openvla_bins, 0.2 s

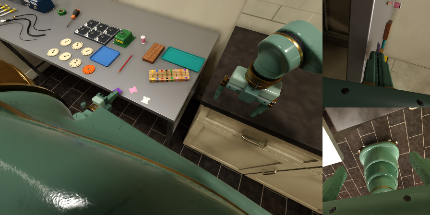R 237 -12 446, 0 48 88, 85 47 -25, 110. L -230 -72 704, 48 -65 59, 13 -61 -78, 0. Camera 606, 0 -47 -88

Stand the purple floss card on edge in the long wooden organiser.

128 128 128 128 128 128 255 144 118 121 120 116 145 0
